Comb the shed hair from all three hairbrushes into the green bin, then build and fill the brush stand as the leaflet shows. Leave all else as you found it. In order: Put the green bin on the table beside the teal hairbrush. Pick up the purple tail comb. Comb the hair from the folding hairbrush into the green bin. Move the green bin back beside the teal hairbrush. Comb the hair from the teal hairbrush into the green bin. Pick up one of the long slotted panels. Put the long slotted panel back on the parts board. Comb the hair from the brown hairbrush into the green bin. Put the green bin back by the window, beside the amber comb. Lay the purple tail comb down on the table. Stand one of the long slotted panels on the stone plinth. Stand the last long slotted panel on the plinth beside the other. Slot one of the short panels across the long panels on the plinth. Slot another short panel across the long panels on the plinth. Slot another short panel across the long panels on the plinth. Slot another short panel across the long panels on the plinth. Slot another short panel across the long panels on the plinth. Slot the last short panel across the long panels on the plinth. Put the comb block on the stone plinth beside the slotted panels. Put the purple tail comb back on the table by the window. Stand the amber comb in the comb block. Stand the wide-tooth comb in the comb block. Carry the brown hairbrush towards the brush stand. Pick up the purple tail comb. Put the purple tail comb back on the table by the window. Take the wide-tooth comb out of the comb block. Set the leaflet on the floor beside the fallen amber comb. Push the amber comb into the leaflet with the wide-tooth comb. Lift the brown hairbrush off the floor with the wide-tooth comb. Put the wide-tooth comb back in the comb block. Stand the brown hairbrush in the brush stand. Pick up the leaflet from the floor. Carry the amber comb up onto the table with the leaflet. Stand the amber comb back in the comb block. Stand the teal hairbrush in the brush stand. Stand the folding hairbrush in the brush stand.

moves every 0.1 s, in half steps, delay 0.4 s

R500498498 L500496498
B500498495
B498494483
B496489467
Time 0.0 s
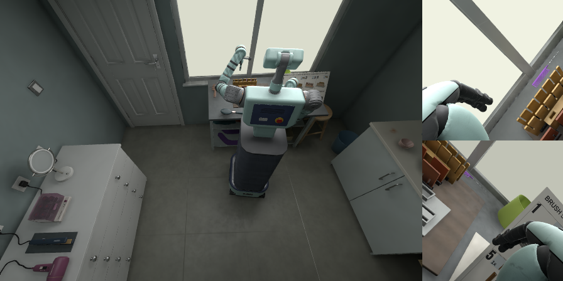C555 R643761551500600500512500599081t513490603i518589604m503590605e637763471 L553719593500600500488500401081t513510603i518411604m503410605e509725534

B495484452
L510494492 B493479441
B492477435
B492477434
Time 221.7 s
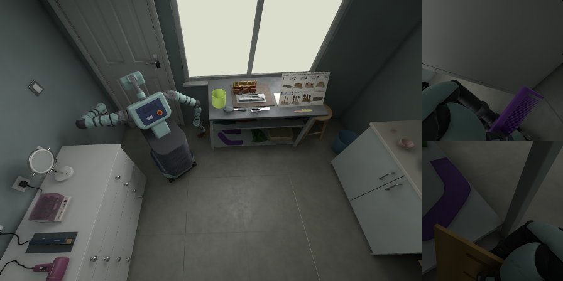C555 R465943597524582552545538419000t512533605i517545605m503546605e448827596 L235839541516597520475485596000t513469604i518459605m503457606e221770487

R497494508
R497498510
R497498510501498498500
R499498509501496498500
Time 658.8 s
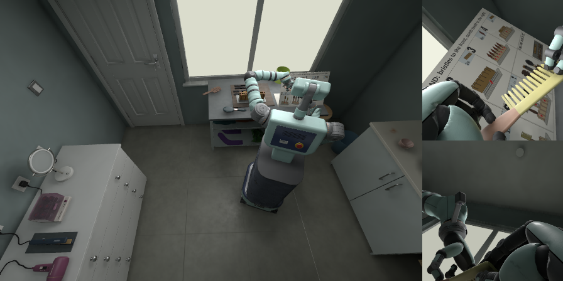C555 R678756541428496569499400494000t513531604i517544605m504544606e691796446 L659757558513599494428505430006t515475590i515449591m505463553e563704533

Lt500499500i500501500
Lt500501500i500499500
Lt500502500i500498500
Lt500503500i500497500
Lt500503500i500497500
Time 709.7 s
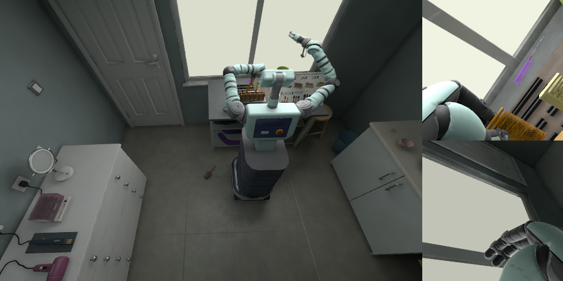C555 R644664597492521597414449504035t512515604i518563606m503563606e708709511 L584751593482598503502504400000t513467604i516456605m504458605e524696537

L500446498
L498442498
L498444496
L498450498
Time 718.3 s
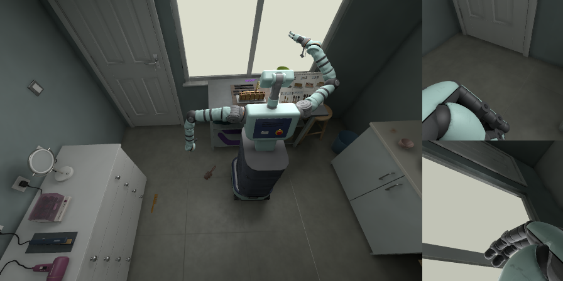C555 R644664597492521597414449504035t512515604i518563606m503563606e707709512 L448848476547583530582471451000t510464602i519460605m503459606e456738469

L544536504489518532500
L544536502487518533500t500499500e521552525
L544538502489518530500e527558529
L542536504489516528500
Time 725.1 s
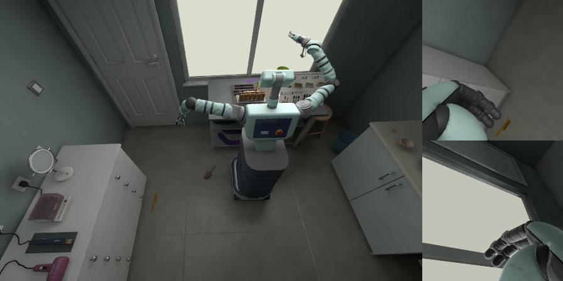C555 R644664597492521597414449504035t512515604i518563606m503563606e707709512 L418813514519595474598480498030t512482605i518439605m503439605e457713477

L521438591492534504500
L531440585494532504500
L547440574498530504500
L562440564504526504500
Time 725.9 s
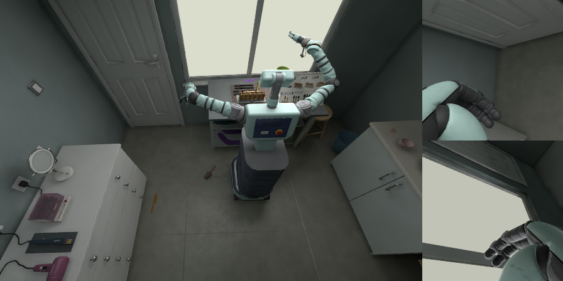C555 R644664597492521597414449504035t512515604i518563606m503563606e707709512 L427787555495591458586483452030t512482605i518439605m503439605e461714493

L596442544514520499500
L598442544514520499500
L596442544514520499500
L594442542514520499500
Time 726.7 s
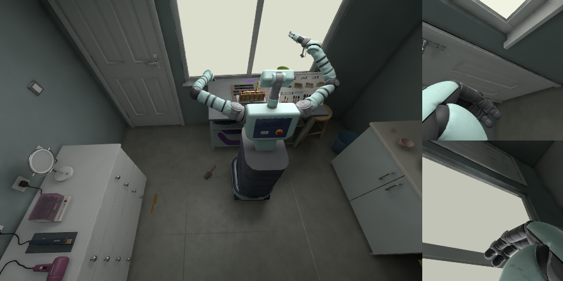C555 R644664597492521597414449504035t512515604i518563606m503563606e707709512 L466762578482596481565497424030t512482605i518439605m503439605e465707498

L594442542514522499500
L594442544516522499500
L594442544516522501500
L594442542514522501500
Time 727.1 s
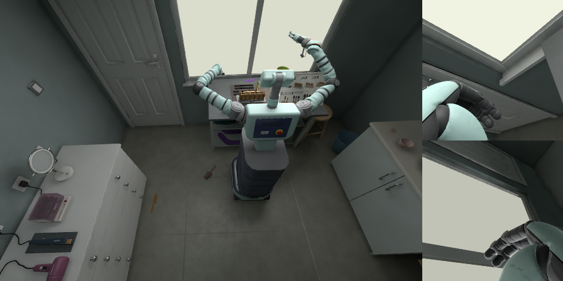C555 R644664597492521597414449504035t512515604i518563606m503563606e708709511 L487750588480598495552506415030t512482605i518439605m503439605e470703505

L594442542514520499500
L594442542516520499500e556478540
L592442543516522499500e559474538
L590442543516522499500e561474534
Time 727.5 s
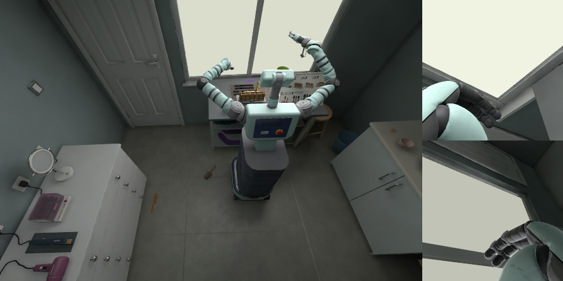C555 R644664597492521597414449504035t512515604i518563606m503563606e708709511 L508738599479597509538516409030t512482605i518439605m503439605e478701515

L579450537514520499500e555482528
L567458529512516500500
L547470522510512500500
L529478513508508500500
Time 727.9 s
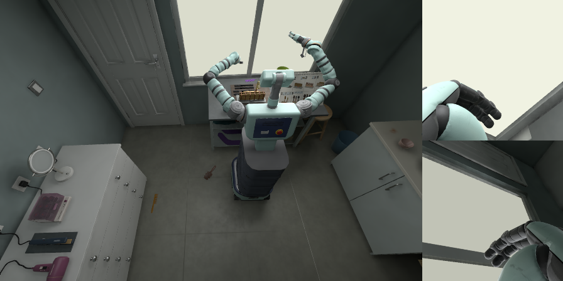C555 R644663597492521597414449504035t512515604i518563606m503563606e708709511 L529725609482596522523526406030t512482605i518439605m503439605e490696523

L512488504
hold
hold
hold
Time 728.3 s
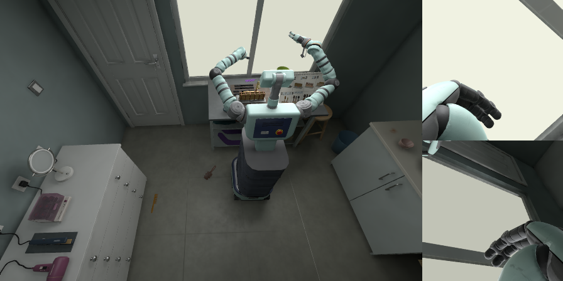C555 R644664597492521597414449504035t512515604i518563606m503563606e707710512 L544716617485594532512533406030t512482605i518439605m503439605e500692528

hold
hold
hold
hold
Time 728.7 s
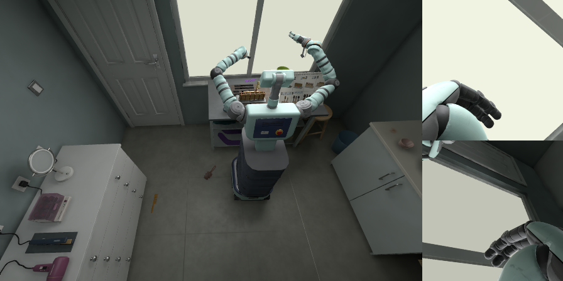C555 R644664597492521597414449504035t512515604i518563606m503563606e708710512 L546715618485593534510535407030t512482605i518439605m503439605e501692529

L498498496
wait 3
L498496496 E506499
E524496
E552492
E584488
E613484
E636480
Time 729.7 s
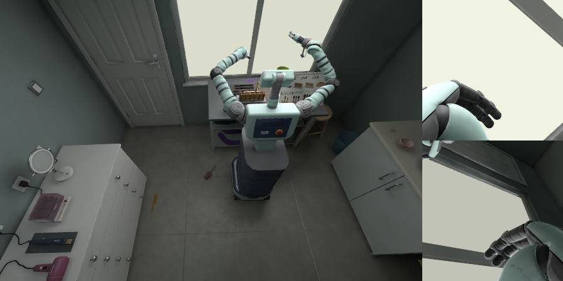C555 R644664597492521597414449504035t512515604i518563606m503563606e707710512 L545715618485593534510535407030t512482605i518439605m503439605e501692529

E651478
E658477
E657477
E647478
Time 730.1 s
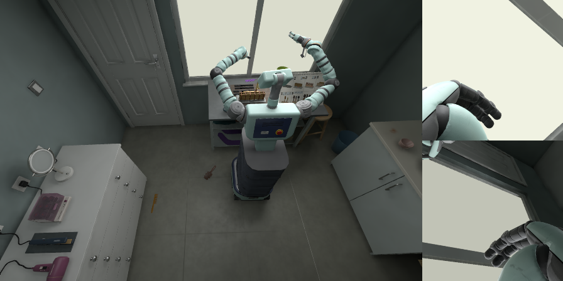C555 R644664597492521597414449504035t512515604i518563606m503563606e707710512 L545715618485593534510535407030t512482605i518439605m503439605e501692529

E628481
E602485
E570490
hold
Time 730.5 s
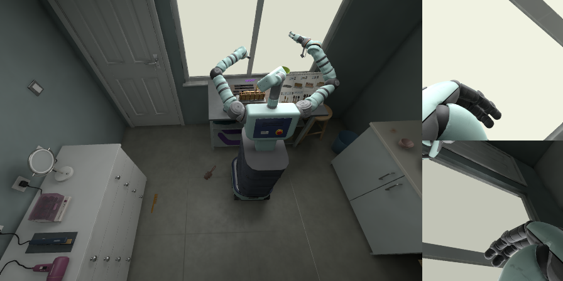C555 R644664597492521597414449504035t512515604i518563606m503563606e707710512 L545715618485593534510535407030t512482605i518439605m503439605e501692529

hold
hold
hold
hold
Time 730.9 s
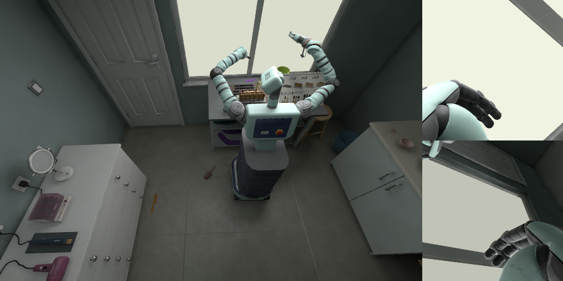C555 R644664597492521597414449504035t512515604i518563606m503563606e707710512 L545715618485593534510535407030t512482605i518439605m503439605e501692529

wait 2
E496501
E480503
E454507
E423511
E393515
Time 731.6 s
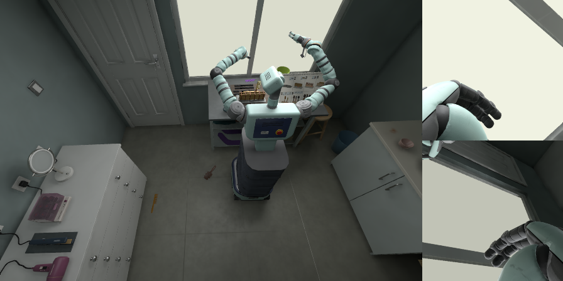C555 R644664597492521597414449504035t512515604i518563606m503563606e707710512 L545715618485593534510535407030t512482605i518439605m503439605e501692529

E368519
E351522
E342523
E342523
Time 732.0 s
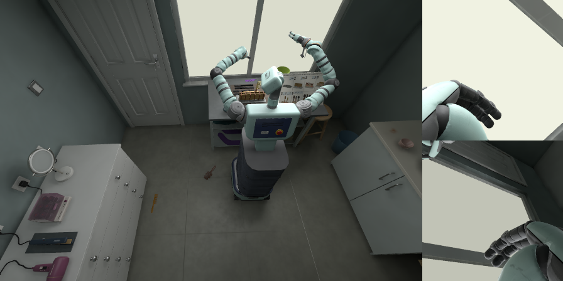C555 R644664597492521597414449504035t512515604i518563606m503563606e707710512 L545715618485593534510535407030t512482605i518439605m503439605e501692529

E351522
E368520
E393516
E423511
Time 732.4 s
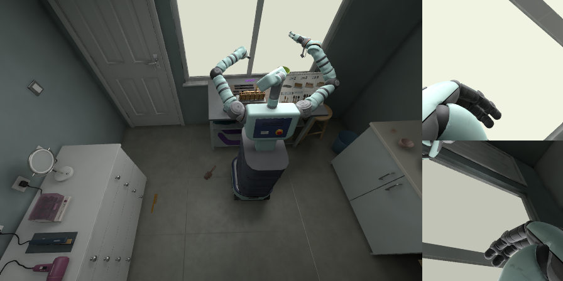C555 R644664597492521597414449504035t512515604i518563606m503563606e707710512 L545715618485593534510535407030t512482605i518439605m503439605e501692529

hold
hold
hold
hold
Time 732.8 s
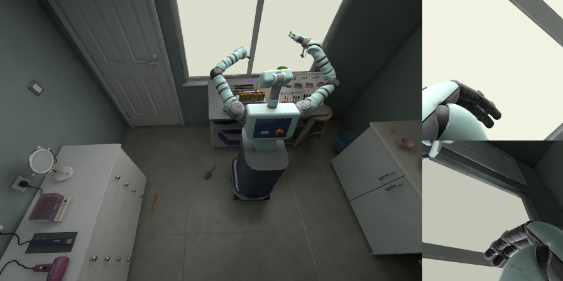C555 R644664597492521597414449504035t512515604i518563606m503563606e707710512 L545715618485593534510535407030t512482605i518439605m503439605e501692529

hold
hold
hold
hold
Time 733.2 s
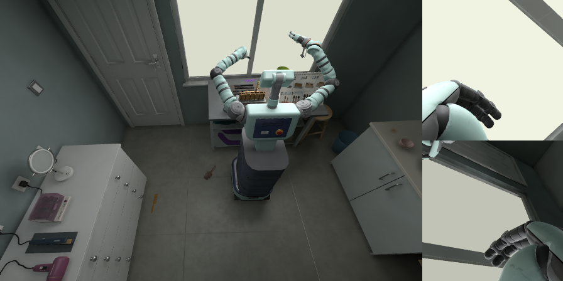C555 R644664597492521597414449504035t512515604i518563606m503563606e707710512 L545715618485593534510535407030t512482605i518439605m503439605e501692529

Rt500497501i499505501m500496498
Rt500489501i498514501m500485488
Rt500480500i496521499m501475471
Rt501478498i496520497m502480464
Rm501490471
Rt500492498m501498488
Rm500499495
Rm500500497
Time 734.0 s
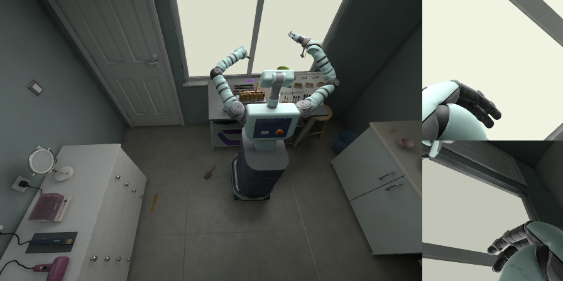C555 R644664597492521597414449504043t512505606i516576607m504546592e707710512 L545715618485593534510535407030t512482605i518439605m503439605e501692529

Rt500499500
hold
hold
hold
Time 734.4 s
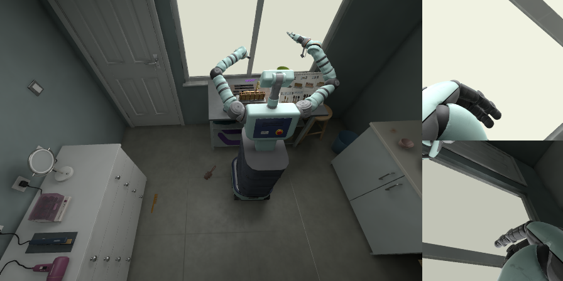C555 R644664597492521597414449504060t513490603i513588604m505537565e707710512 L545715618485593534510535407030t512482605i518439605m503439605e501692529

B500500503
B501500511
B501501522
B501501533
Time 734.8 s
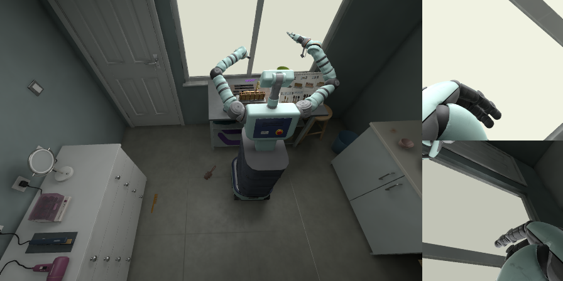C555 R644664597492521597414449504061t513489603i513588604m505537562e707710512 L545715618485593534510535407030t512482605i518439605m503439605e501692529

L494498498 B502501544
R496496496500500500500 B503502554
B503502562
B503502569
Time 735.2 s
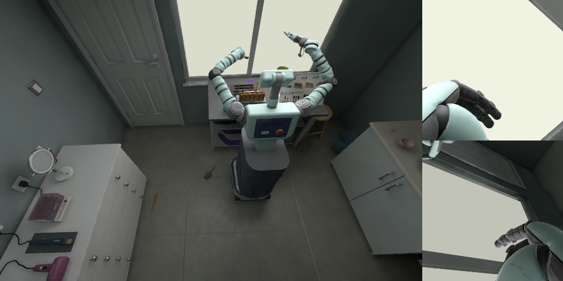C555 R637664599487521597414448499061t513489603i513588604m505537562e705710516 L537715616483593533514535408030t512482605i518439605m503439605e498692526

B503503573
B503503576
B503503577
B503503576
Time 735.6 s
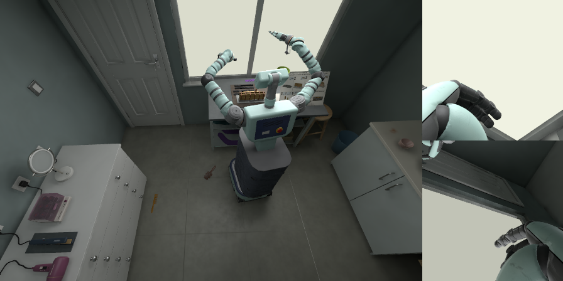C555 R613664606473521594415448487061t513489603i513588604m505537562e691710534 L512715607479593530528535411030t512482605i518439605m503439605e485692511

R500496496 B503503573
B503502569
B503502562
B502502554
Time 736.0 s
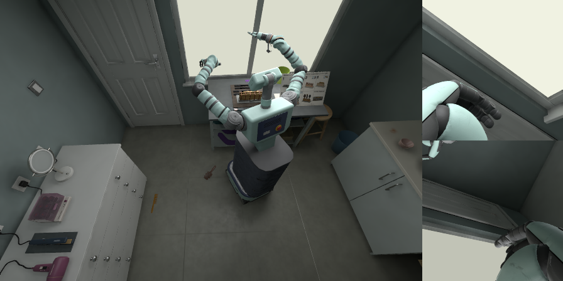C555 R569664607450521584421448466061t513489603i513588604m505537562e666710556 L470715583472593524550535421030t512482605i518439605m503439605e471692486

B502501545
B502501534
B501501523
B500500511
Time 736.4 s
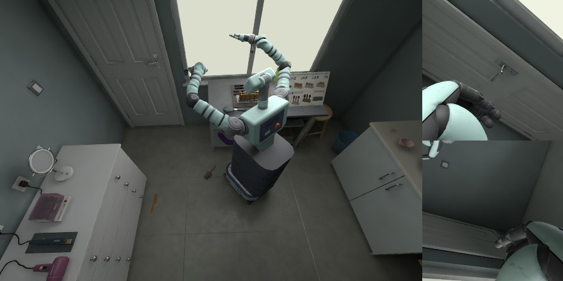C555 R535664601434521572430449451061t513489603i513588604m505537562e639709571 L443715557468593518565535432030t512482605i518439605m503439605e463692462

hold
hold
hold
hold
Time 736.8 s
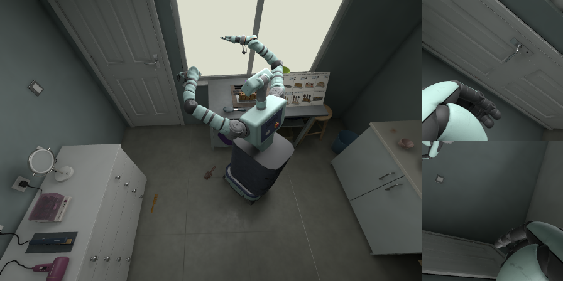C555 R519664595427521566435449444061t513489603i513588604m505537562e625709576 L433715543466593515571535439030t512482605i518439605m503439605e461692448

hold
hold
hold
hold
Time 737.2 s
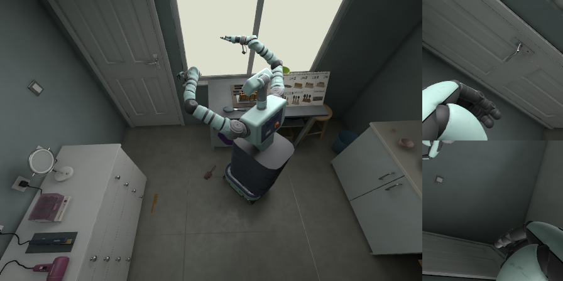C555 R520664595427521565435448444061t513489603i513588604m505537562e624710576 L433715544466593514571535439030t512482605i518439605m503439605e461692448

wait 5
R503498497t500501500i500499501
R507508504494504498500t500506501i499490498
R515520510487508494500t500509500i499483490
R525538519477514490500t500512495i500485488
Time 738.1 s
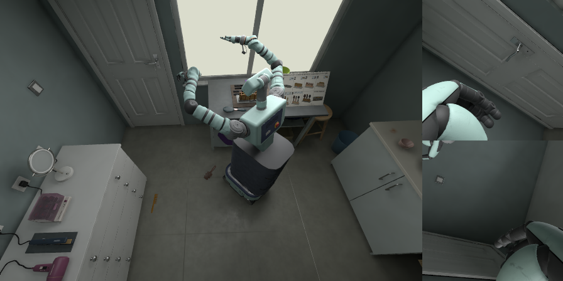C555 R520664595427521566435448444061t513489603i513588604m505537562e624710576 L433715544466593514571535439030t512482605i518439605m503439605e461692448

R535556530469520487500t500513488i501490489
R542568537462524483500t500511487i501490495
R547576541458524482500t500510491i501490498
R547578543456526480500t500510496i501489500
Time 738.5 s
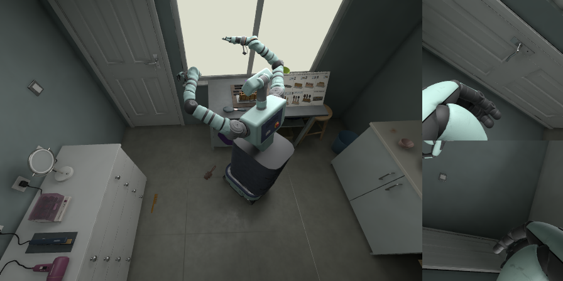C555 R522667598431528567431447451046t513497604i512573599m505537562e626709576 L433715544466593514571535439030t512482605i518439605m503439605e461692448

R547580546457528479500t501510499i501495500
R546578545457528479500t501511499i500495500
R546578545456526480500t500500499i500499499
R547578546456526480500t500496500i500498500
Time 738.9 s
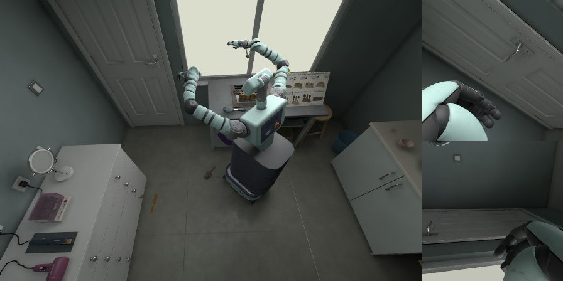C555 R532685607448555565418446480025t513511591i514561591m505537562e635709573 L433715544466593514571535439030t512482605i518439605m503439605e461692448

R547578546456528480500t500499500
R547578546456528480500t500503500
R547580546457526479500
R547580546459526480500t501505500
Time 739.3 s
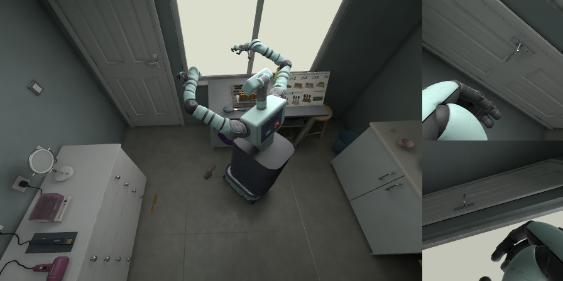C555 R543704617470581551410458514014t514519590i514556591m505537562e640708571 L433715544466593514571535439030t512482605i518439605m503439605e461692448

R549580548460528482500t500501499i500497499
R552578547466530484500t501504499i501494498m500500498
R554576544475530489500t500499500i500499500m501500500
R560574541487534494500t500502500i500498500m500500499
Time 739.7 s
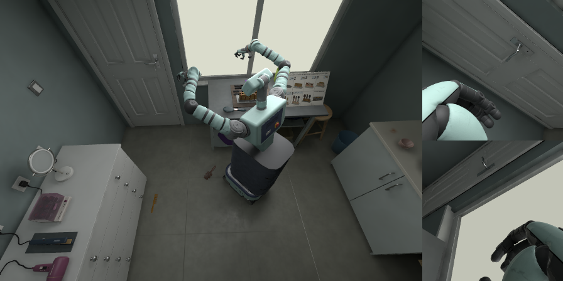C555 R554723627491597524412481543013t514521590i514556592m505537562e639710572 L433715544466593514571535439030t512482605i518439605m503439605e461692448

R562572541494536498500t500500501i499503501m500500501
R564570539500536500500
R567570539503538500500
R567570539503538500500i500501500
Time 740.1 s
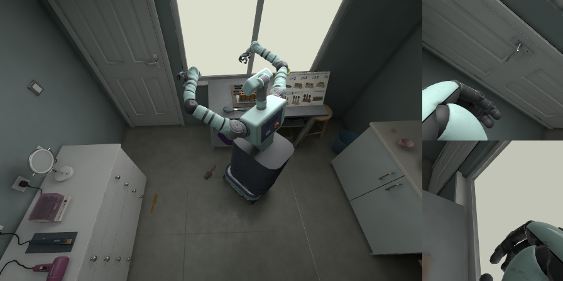C555 R566741637503600501423502564009t514523590i515552591m505536561e636713574 L433715544466593514571535439030t512482605i518439605m503439605e461692448

R565570538503536500500
R565570538503536500500e502520501
R565570538503538500500e495522503
R564570539504538501500e488532508
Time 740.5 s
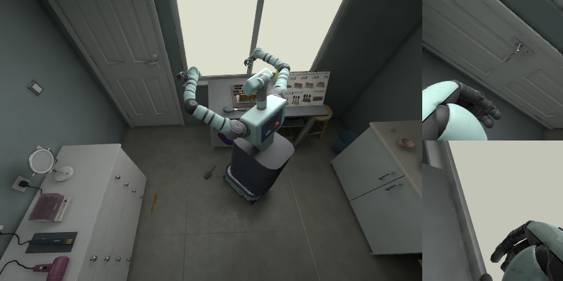C555 R581758647503600499444503583010t514524591i515555591m505537562e641717573 L433715544466593514571535439030t512482605i518439605m503439605e461692448

R564570539504536501500e482538508
R558570534503532500500e475538507
R549566529503528500500
R535560520503522500500
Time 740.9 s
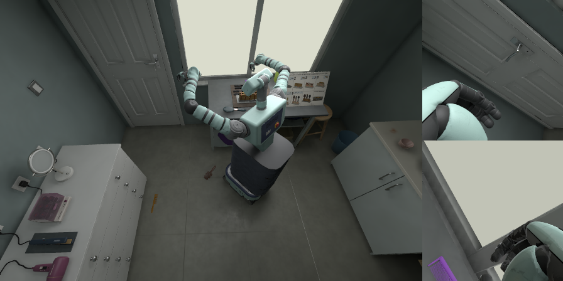C555 R595774656503600499470502595010t514523591i515555591m505537562e642721572 L433715544466593514571535439030t512482605i518439605m503439605e461692448

R521554510503514500500
R509538502
R501520498
R500508497
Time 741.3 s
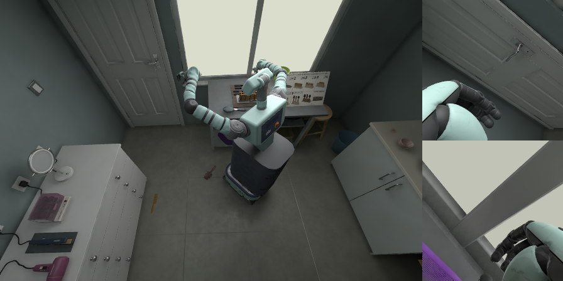C555 R607790664502600499493501600010t514523591i515555591m505537562e638729574 L433715544466593514571535439030t512482605i518439605m503439605e461692448

hold
hold
hold
hold
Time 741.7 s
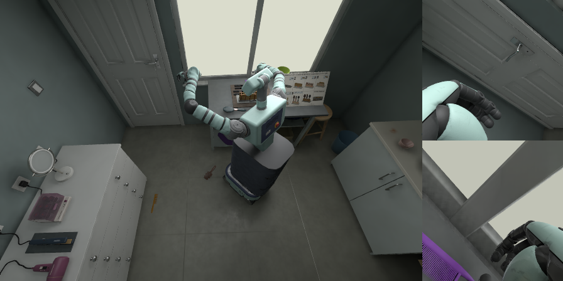C555 R609798665502600500497500600010t514523591i515555591m505537562e635735574 L433715544466593514571535439030t512482605i518439605m503439605e461692448

R498494496
R495494493
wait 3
R500502497500498500500
R500510497500494500500
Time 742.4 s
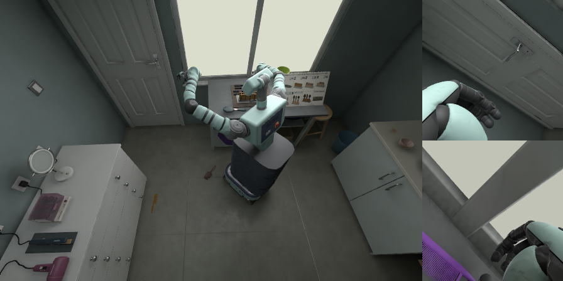C555 R609799665502600500497500600010t514523591i515555591m505537562e635735574 L433715544466593514571535439030t512482605i518439605m503439605e461692448

R500520497500490500500
R500526497500490500500
R501528498501494498500
R500524497
